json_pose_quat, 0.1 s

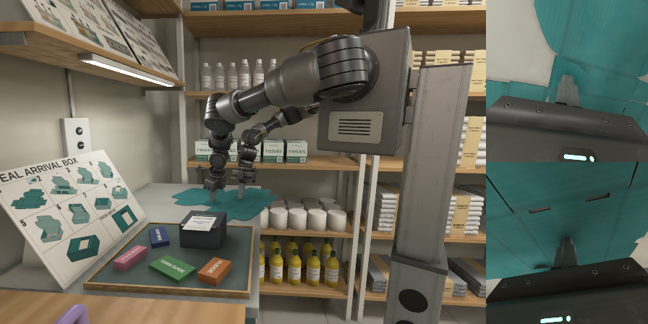R 574 -127 17, -3 31 -95, -99 -15 -2, 0. L 642 -3 23, 29 -10 -95, 15 -98 15, 0. Base. Camera -81 819 396, 55 -81 -18, -83 -56 1
{"right": {"position": [0.574, -0.127, 0.017], "rotation": [0.109, -0.750, 0.643, 0.112], "gripper": 0.000}, "left": {"position": [0.642, -0.003, 0.023], "rotation": [0.062, 0.984, 0.084, 0.144], "gripper": 0.000}, "base": [0.000, 0.000, 0.000]}

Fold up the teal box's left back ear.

{"right": {"position": [0.574, -0.127, 0.008], "rotation": [0.107, -0.750, 0.643, 0.113]}, "left": {"position": [0.639, 0.012, 0.048], "rotation": [0.074, 0.969, 0.195, 0.130]}}
